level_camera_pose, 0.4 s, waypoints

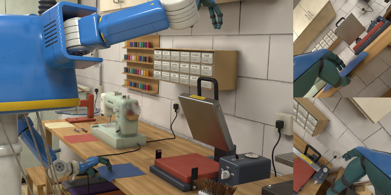R 217 -71 1448, 0 100 0, 88 0 47, 96, tips 15 -12 123, 21 106 124, 4 106 125. L -173 588 1637, 67 64 38, -57 77 -29, 33, tips 15 -24 124, 21 -70 125, 4 -72 125. Camera 1346, 0 14 99, 100 -2 0
R554482612500600500588500547096t500500500i500500500m500500500 L457647659567564538443577471033t500500500i500500500m500500500

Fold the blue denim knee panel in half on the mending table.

L457646659567564537443577469022t500495500i500506500m500508500
